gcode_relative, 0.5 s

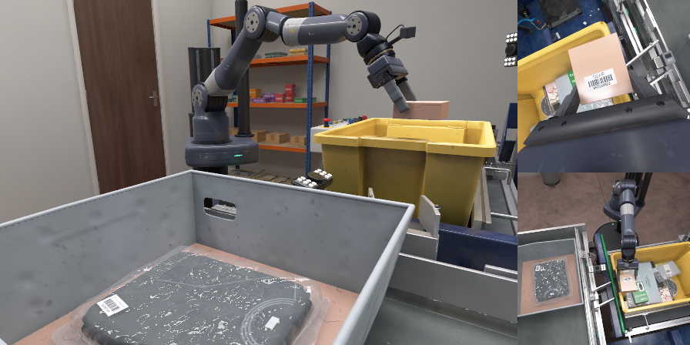R 681 419 326, 44 35 -83, 62 -78 0, 86. Camera 1364 -86 364, -95 20 -24, 21 98 -2

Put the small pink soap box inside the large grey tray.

G91 G1 X60.6 Y-106.5 Z-0.5 A0.0 B-0.1 C-4.2 S76.7
